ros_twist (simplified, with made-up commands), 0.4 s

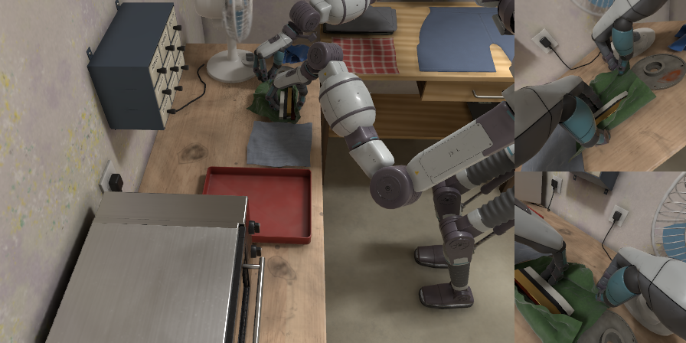R 787 -277 862, 14 22 -96, 93 29 20, 0, tips 17 49 153, 26 61 154, 6 62 155. L 704 -160 844, 0 -1 -100, -99 16 0, 53, tips 21 -23 153, 30 -100 155, 6 -94 155. Base. Camera 677 1075 1855, 8 -67 -74, -100 -7 -4

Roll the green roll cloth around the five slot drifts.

right_twist: {linear: {x: 0.000, y: 0.000, z: 0.000}, angular: {x: 0.00, y: 0.00, z: 0.00}}
right_gripper: {position: 0.000}
right_thumb: {thumb_x: 0.000, thumb_y: 0.000, thumb_z: 0.000}
right_index: {index_x: 0.000, index_y: 0.000, index_z: 0.000}
right_middle: {middle_x: 0.000, middle_y: 0.000, middle_z: 0.000}
left_twist: {linear: {x: -0.003, y: 0.001, z: 0.000}, angular: {x: 0.00, y: 0.00, z: 0.00}}
left_gripper: {position: 0.035}
left_thumb: {thumb_x: 0.001, thumb_y: -0.018, thumb_z: -0.004}
left_index: {index_x: 0.000, index_y: 0.014, index_z: 0.000}
left_middle: {middle_x: 0.000, middle_y: 0.008, middle_z: -0.003}
cmd_vel: {linear: {x: 0.000, y: 0.000}, angular: {z: 0.000}}
